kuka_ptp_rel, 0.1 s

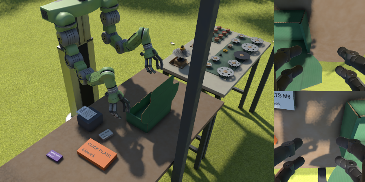R joints 13 13 51 63 53 -132 -52, 640 -305 925, 41 0 -91, 1 100 0, 53, tips 18 -34 146, 18 35 147, -18 34 146, -18 -34 147. L joints -12 -7 81 62 48 -135 -32, 588 95 1007, 51 -7 -86, 6 100 -4, 57, tips 18 37 146, 18 -36 147, -18 -36 147, -18 37 147. Torso joints 614. Base. Camera 1410 -1118 2002, -49 60 -63, 77 64 1

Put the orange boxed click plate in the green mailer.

R: PTP_REL {A1 0.39, A2 0.53, A3 -0.61, A4 -0.39, A5 -0.03, A6 0.53, A7 -0.59}
R: GRIP(53.1)
L: PTP_REL {A1 -0.50, A2 0.67, A3 -0.43, A4 -0.50, A5 -0.54, A6 0.18, A7 0.11}
SET_base({forward 13.4, left -8.1, turn_left 0.03})
